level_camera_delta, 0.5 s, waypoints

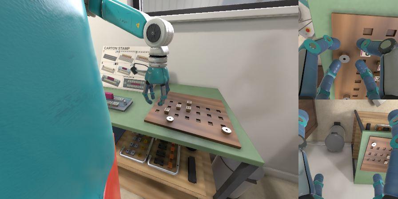R 377 -118 4, 0 100 0, -50 0 87, 126, tips 0 -73 123, 72 0 123, 0 72 123, -72 0 123. L 27 194 335, 0 100 0, -44 0 90, 36, tips 0 25 123, 24 0 123, 0 -24 123, -25 0 123. Base. Head 60 30. Camera 291, 0 50 87, 100 0 0

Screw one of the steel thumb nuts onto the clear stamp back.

R500500500 L556543472500500500501t500499500i500500500m500500500r500500500 B500500500
